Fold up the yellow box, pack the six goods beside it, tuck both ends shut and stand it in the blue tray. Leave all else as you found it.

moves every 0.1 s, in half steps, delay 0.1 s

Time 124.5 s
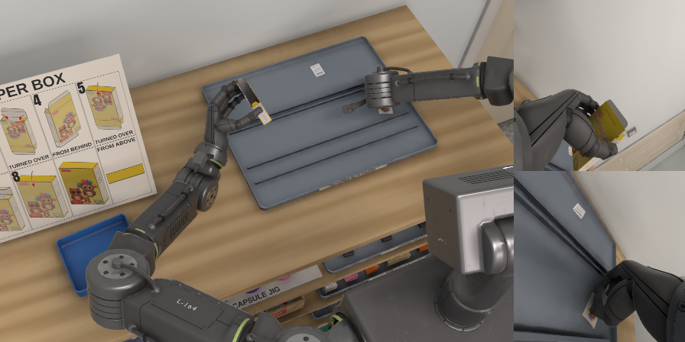C558 R581796481534594504494497600000t514533591i516543592m506537562r492534555l482533550e629719427 L504751446583464542547504412056t513494604i517426606m503426605r489426602l477429592e456740344

Rm500500499r500500499
Rm500500498
Rr500500498l500500499
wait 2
R500492498
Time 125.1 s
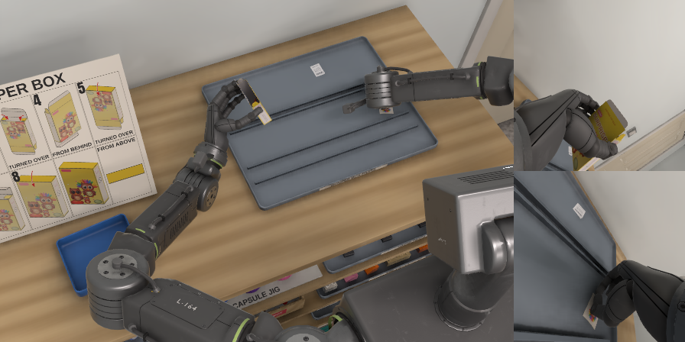C558 R581796481534594504494497600000t514533591i516542591m506537560r492534553l482533549e629719427 L505751446583464542546504412056t513494604i517426606m503426605r489426602l477429592e456740344

R501482496500498500500
R501458494500490500500t500497500i499504500
R502440492500478500500t500490501i498513501m500500501r500500501l500500501
R502446490500458500500t500486500i498518500m499500502r500500502
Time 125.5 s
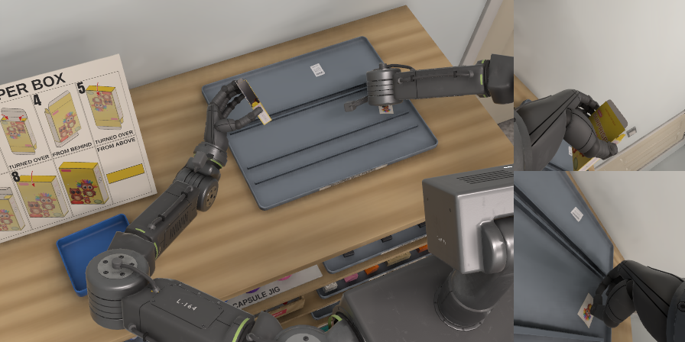C558 R581792480534594505491497600000t514531591i516544591m506537560r492534553l482533549e630717427 L504751446583464542546504412056t513494604i517426606m503426605r489426602l477429592e456740344

R504468491498442500500t500488500i498515500
R504488489498434500500t500492500l500500501e567508483
R504494491498430500500t500496500e565510480
R504498491500430500500e557508481
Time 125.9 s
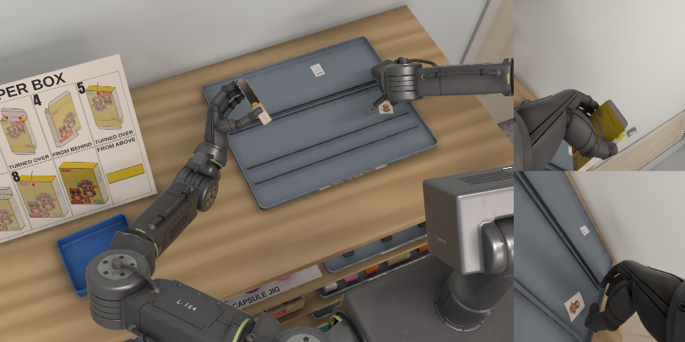C558 R581786479530594517454498589019t514517591i514561592m505537562r492534555l482533550e643715424 L505751446583464542546504412056t513494604i517426606m503426605r489426602l477429592e456740344

R504496491500428500500e555504478
R504498489500430500500e551514480
R504498489498430500500e545512480
R504500489498430500500e536510483
